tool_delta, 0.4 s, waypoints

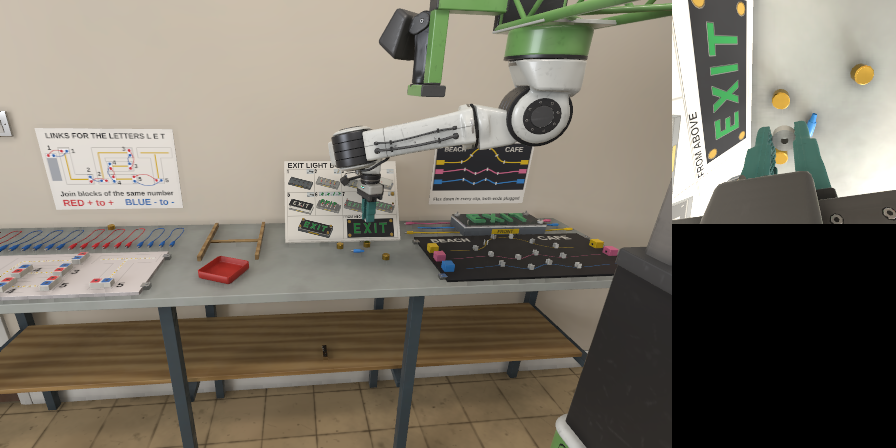R 119 426 1175, 0 100 0, 38 0 -93, 20. Base. Camera 537, 1 36 93, 100 -2 0

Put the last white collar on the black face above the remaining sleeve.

R652513500500500500480 B500500500
